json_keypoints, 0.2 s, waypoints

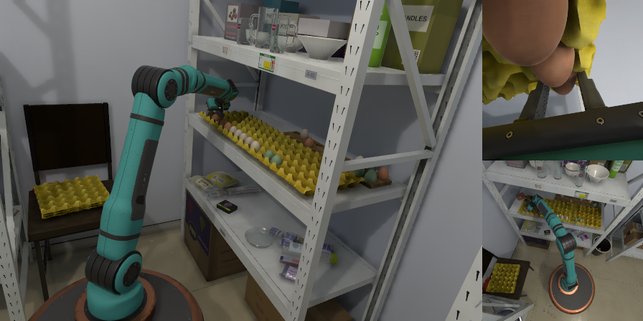R 823 -405 952, 68 19 -71, -27 96 0, 40. Base. Camera -827 -140 1410, 89 -24 -39, -22 -97 10
{"arm": {"points": [741.5, -428.0, 1036.4, 831.4, -433.9, 951.6, 815.0, -375.9, 951.6]}, "base": [0.0, 0.0, 0.000]}

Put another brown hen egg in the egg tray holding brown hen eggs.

{"arm": {"points": [740.7, -427.6, 1036.9, 832.2, -439.8, 951.9, 812.4, -369.4, 951.9]}, "base": [-0.2, 0.0, 0.000]}
